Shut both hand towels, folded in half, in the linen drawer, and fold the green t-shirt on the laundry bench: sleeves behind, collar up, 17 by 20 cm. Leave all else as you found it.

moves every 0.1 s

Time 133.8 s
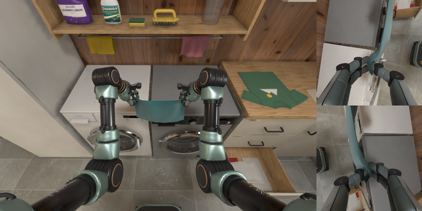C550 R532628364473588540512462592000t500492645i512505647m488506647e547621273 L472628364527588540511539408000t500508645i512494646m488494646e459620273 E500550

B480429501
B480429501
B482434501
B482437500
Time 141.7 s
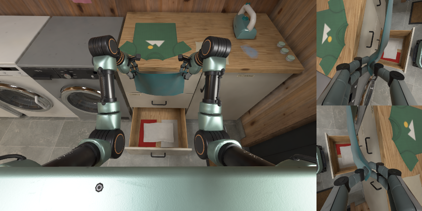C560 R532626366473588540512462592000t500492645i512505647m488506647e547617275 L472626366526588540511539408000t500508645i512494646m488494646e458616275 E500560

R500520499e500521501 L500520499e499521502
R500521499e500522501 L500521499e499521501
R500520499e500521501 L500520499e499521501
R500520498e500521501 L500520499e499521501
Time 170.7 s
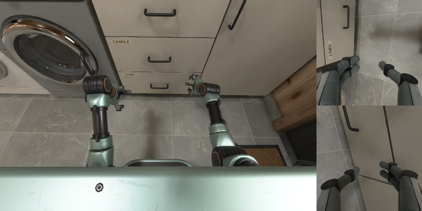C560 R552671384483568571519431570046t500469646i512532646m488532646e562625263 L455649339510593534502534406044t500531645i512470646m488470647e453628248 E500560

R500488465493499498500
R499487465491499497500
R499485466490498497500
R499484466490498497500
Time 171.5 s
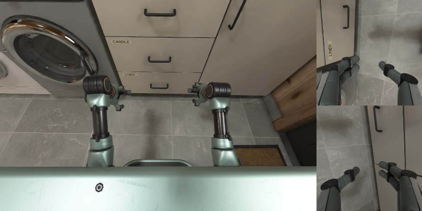C560 R552659355487585551510450586044t500469646i512530646m488530647e560629248 L455649339510593534502534406044t500531645i512470646m488470647e453628248 E500560

R500479471490498497500
R500480473491498497500
R500482476491499497500
R500483479492499498500
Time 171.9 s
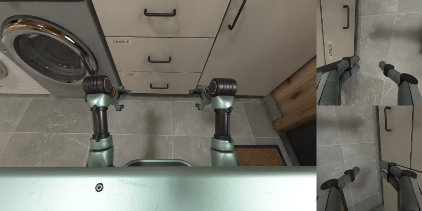C560 R552652343490592539506462592044t500469646i512530646m488530647e558629248 L455649339510593534502534406044t500531645i512470646m488470647e453628248 E500560

R500487486495499499500
hold
hold
hold
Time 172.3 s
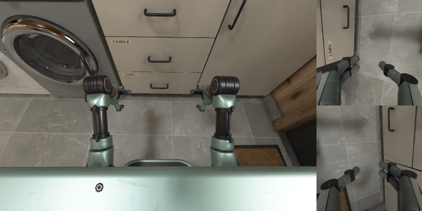C560 R552649340491593535505466594044t500469646i512530646m488530647e557629248 L455649339510593534502534406044t500531645i512470646m488470647e454628248 E500560

hold
R500498500 L500498500
R500495500e499496501 L500495500e500496500
R500492500e499492501 L500492499e500492500
R500488500e499488501 L500488499e500489500
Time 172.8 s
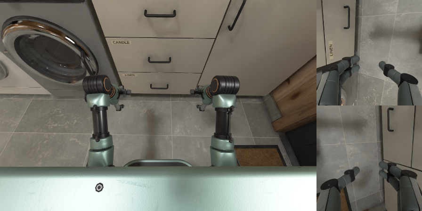C560 R552649340491593535505466594044t500469646i512530646m488530647e557629248 L455649339510593534502534406044t500531645i512470646m488470647e454628248 E500560

R500486499e500486501 L500486499e500486500
R500482499e500482501 L500482500e500482500
R500479499e500479501 L500479500e500480500
R500476500e500478502 L500476500e500478501
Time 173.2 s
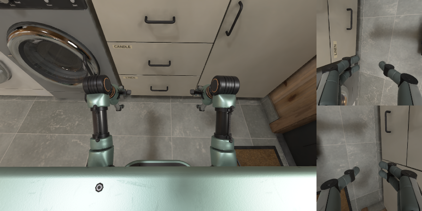C560 R552649340491593534505466594044t500469646i512530646m488530647e557629248 L455649339510593534502534406044t500531645i512470646m488470647e454628248 E500560

R500473500e499478503 L500473500e500478502
R500473499e499478503 L500474499e500478502
R500475499e499478502 L500475499e500478501
R500477500e500477501 L500477499e500478500
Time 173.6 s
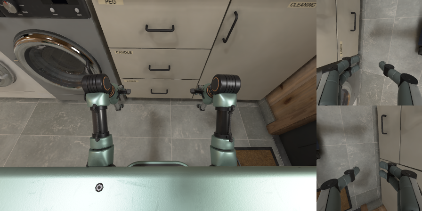C560 R552647340491593535505466594044t500469646i512530646m488530647e557629249 L455647339510593534502534406044t500531645i512470646m488470647e454628248 E500560

R500478500e500478501 L500478500e500479501
R500477499e500478501 L500477500e500478501
R500478499e500478500 L500478500e500478500
R500478499e500478500 L500478499e500478500
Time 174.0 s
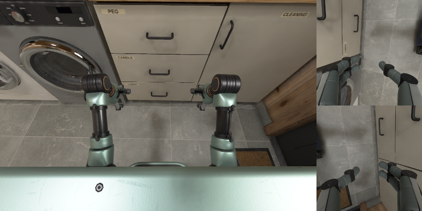C560 R552647340491593535505466594044t500469646i512530646m488530647e557627249 L455647339510593534502534406044t500531645i512470646m488470647e454627249 E500560

R500477500e500478501 L500477499e500478500
R500478500e500478501 L500478499e500479500
R500477500e500478501 L500476500e500478501
R500478499e500479501 L500478499e499479500
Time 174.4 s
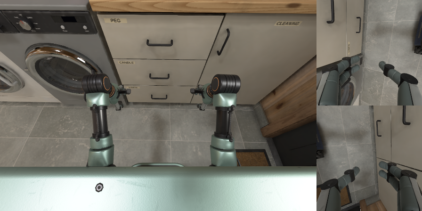C560 R552647340491593535505466594044t500469646i512530646m488530647e557628249 L455647339510593534502534406044t500531645i512470646m488470647e454627248 E500560

R500478499e500478501 L500478499e499479500
R500479499e500478500 L500479499e499479500
R500479499e500479500 L500479500e499479500
R500477499e499478502 L500477500e500479501
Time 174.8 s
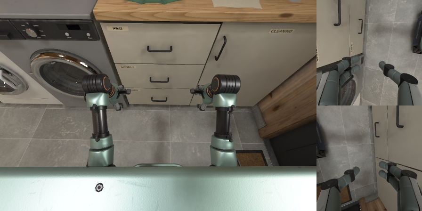C560 R552647340491593535505466594044t500469646i512530646m488530647e557629249 L455647339510593534502534406044t500531645i512470646m488470647e454628248 E500560

R500476500e499478502 L500476500e500478501
R500477500e500478501 L500477499e500478500
R500479499e500478500 L500479499e499479500
R500479499e500479500 L500479499e499479500
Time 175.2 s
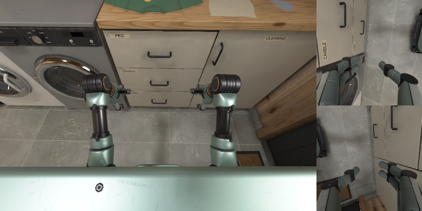C560 R552647340491593535505466594044t500469646i512530646m488530647e557629249 L455647339510593534502534406044t500531645i512470646m488470647e454628248 E500560

R500479499e499478501 L500479499e499479500
R500477500e499478502 L500477499e500479501
R500477499e500478501 L500477499e500478501
R500478499500500500500e500478501 L500478500e499478500
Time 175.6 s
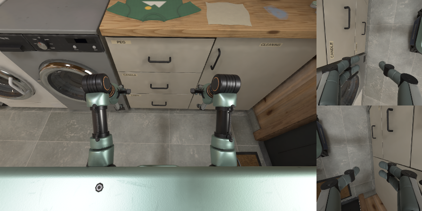C560 R552647340491593535505466594044t500469646i512530646m488530647e557627249 L455647339510593534502534406044t500531645i512470646m488470647e454627248 E500560

R500478499e500478501 L500478500e499478500
R500477499e499478501 L500477499e500478501
R500478500e500478501 L500478499e500478500
R500479499e500478500 L500479499e499479500
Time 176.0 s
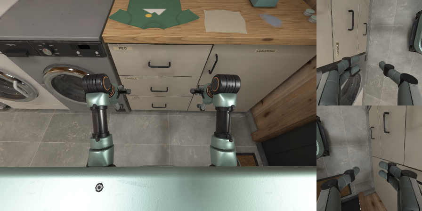C560 R552647340491593534505466594044t500469646i512530646m488530647e557628249 L455647339510593534502534406044t500531645i512470646m488470647e454627248 E500560

R500476499e500478501 L500477500e499478501
R500476499e500478501 L500477499e500478501
R500477500e500478501 L500477499e500478501
R500478500e500478501 L500477499e500478501
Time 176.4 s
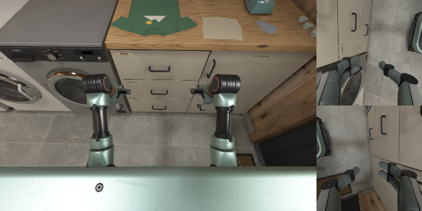C560 R552647340491593534505466594044t500469646i512530646m488530647e557629249 L455647339510593534502534406044t500531645i512470646m488470647e454628248 E500560

R500478499e500478500 L500478500e499478501
R500478499e500478500 L500478499e499478500
R500476499e500477501 L500477499e499478500
R500477499e500478501 L500477499e500478501
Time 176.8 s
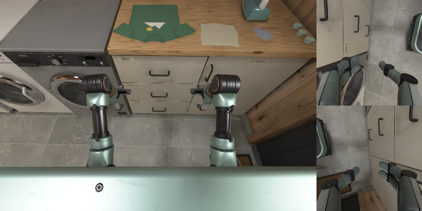C560 R552647340491593534505466594044t500469646i512530646m488530647e557627249 L455648339510593534502534406044t500531645i512470646m488470647e454627248 E500560

R500479499e500479500 L500479499e499479500
R500482499e500479499 L500482499e499479499
R500485499e500481498 L500485499e499481498
R500489499e500486499 L500489499e499486499
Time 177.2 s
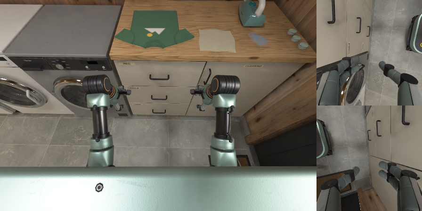C560 R552648340491593534505466594044t500469646i512530646m488530647e557629248 L455649339510593534502534406044t500531645i512470646m488470647e454628248 E500560

R500493499e500492500 L499492499e499492500
hold
hold
R500498499
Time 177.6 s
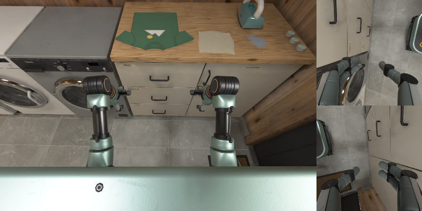C560 R552649340491593534505466594044t500469646i512530646m488530647e557629248 L455649339510593534502534406044t500531645i512470646m488470647e453628247 E500560

hold
hold
hold
R500496500 L500496500
R500491500e499492501 L500492500e501492501
